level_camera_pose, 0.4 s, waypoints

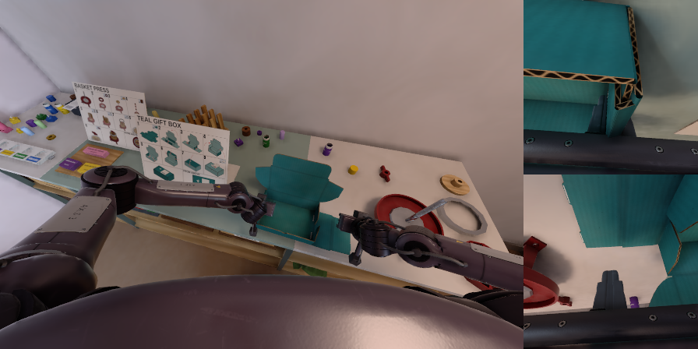R 310 604 238, 16 82 56, -96 0 28, 0. L 8 677 339, 16 83 54, -96 0 29, 9. Base. Head 0 54. Camera 700, 0 81 59, 100 0 0
R578651309516582556404500528000 L502669335516583554404500529009 B500500500 E500500

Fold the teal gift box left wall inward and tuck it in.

R578651310516582555404500528000 L502675335517582554405500530007 E499500
